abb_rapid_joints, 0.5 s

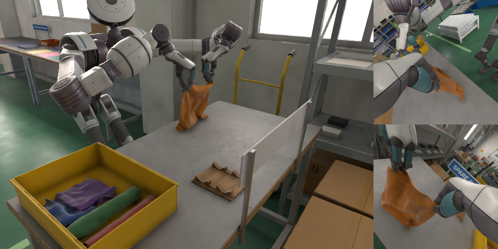R joints 110 37 -60 121 63 -95 54, 666 -20 1097, -1 0 -100, 94 35 -1, 0, tips 18 58 151, 27 68 156, 5 60 154. L joints 116 53 -68 100 121 -86 -51, 662 188 1097, -1 0 -100, 21 98 0, 0, tips 21 -53 154, 28 -70 155, 5 -62 154. Torso joints 390. Base. Camera 1429 -954 1465, -57 71 -42, 78 63 1
T_ROB_R: MoveAbsJ [109.8,36.7,-60.0,120.5,62.7,-94.6,53.7], vmax, fine, tool0;
T_ROB_R: g_MoveTo 0.0;
T_ROB_R: Set_thumb [17.8,58.2,151.2];
T_ROB_R: Set_index [27.0,68.3,155.7];
T_ROB_R: Set_middle [4.7,59.8,154.5];
T_ROB_L: MoveAbsJ [116.2,53.3,-68.5,100.0,120.9,-86.0,-51.4], vmax, fine, tool0;
T_ROB_L: g_MoveTo 0.0;
T_ROB_L: Set_thumb [20.8,-52.9,153.6];
T_ROB_L: Set_index [27.7,-70.4,155.0];
T_ROB_L: Set_middle [4.9,-62.0,154.0];
Set_torso [390.1];
Set_base [0.0,0.0,0.0];

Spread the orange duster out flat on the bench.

T_ROB_R: MoveAbsJ [107.4,35.1,-63.4,114.8,55.4,-92.3,55.4], vmax, fine, tool0;
T_ROB_R: Set_thumb [25.1,81.0,140.4];
T_ROB_R: Set_index [29.1,46.2,146.4];
T_ROB_R: Set_middle [6.6,51.0,149.7];
T_ROB_L: MoveAbsJ [114.5,50.4,-71.3,93.2,117.5,-83.1,-55.0], vmax, fine, tool0;
T_ROB_L: Set_thumb [24.7,-83.6,140.0];
T_ROB_L: Set_index [28.6,-49.4,145.9];
T_ROB_L: Set_middle [6.4,-53.2,149.0];
Set_torso [386.9];
Set_base [-0.1,0.0,0.0];
